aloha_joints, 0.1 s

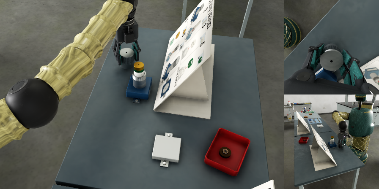R joints 108 -13 77 46 114 90 -40, 831 322 57, -1 0 -100, 99 14 -1, 56. Torso joints 401. Base. Camera 692 -586 794, 15 68 -72, 98 -22 0
[1.881, -0.235, 1.347, 0.804, 1.997, 1.577, -0.705, 0.50, 0.401, 0.000, 0.000, 0.000]

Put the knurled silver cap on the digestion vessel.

[1.924, -0.252, 1.376, 0.743, 2.014, 1.640, -0.752, 0.41, 0.402, 0.000, 0.000, 0.000]
